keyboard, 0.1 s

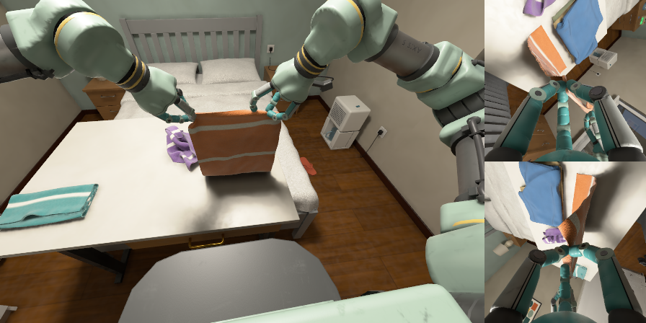R 73 269 431, -35 86 37, -37 23 -90, 20, tips 0 0 144, 7 10 141, -36 20 146. L -140 269 402, 34 82 45, -13 -44 89, 0, tips 0 10 148, 5 -2 147, -3 -7 146. Base. Head -8 48. Camera 1433, 0 75 67, 100 0 0

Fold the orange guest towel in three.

R> d1 f5 s9 k1 z17 L> d1 f5 s9 k1 z43
